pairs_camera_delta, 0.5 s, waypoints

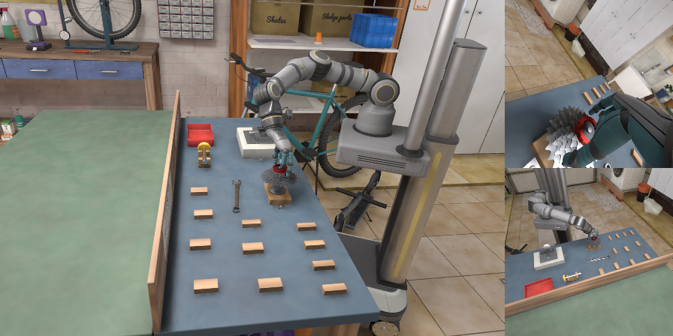R 86 -3 1002, -5 87 48, 39 46 -80, 48, tips 14 -2 104, 13 81 105, 5 36 61. Base. Camera 1377, 6 -87 -48

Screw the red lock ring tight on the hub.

position x=-8 y=-4 z=+11 rotation rx=+0.1 ry=+0.1 rz=+0.0 grip=+1 thumb thumb_x=-1 thumb_y=-1 thumb_z=+1 index index_x=+0 index_y=+1 index_z=+0 middle middle_x=+0 middle_y=+0 middle_z=+0 | base forward=+0 left=+0 turn_left=+0.0
